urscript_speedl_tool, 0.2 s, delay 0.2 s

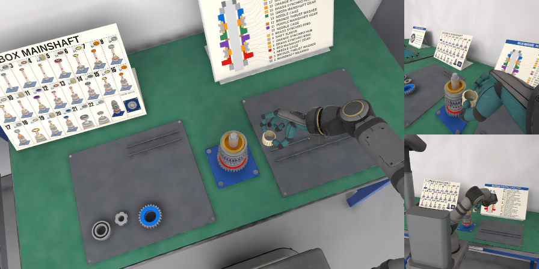R 122 790 350, -55 76 -34, -53 0 85, 17, tips 14 18 91, 15 58 92, 5 38 53. Base. Camera 983, -5 91 42, 100 5 0

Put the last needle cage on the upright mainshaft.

speedl(in_tool([0.091, 0.088, 0.063, 0.02, -0.02, -0.01]), a=5)
rq_move(248)
set_thumb([0.000, 0.000, 0.000])
set_index([0.000, 0.000, 0.000])
set_middle([0.000, 0.000, 0.000])
set_base([0.000, 0.000, 0.00])
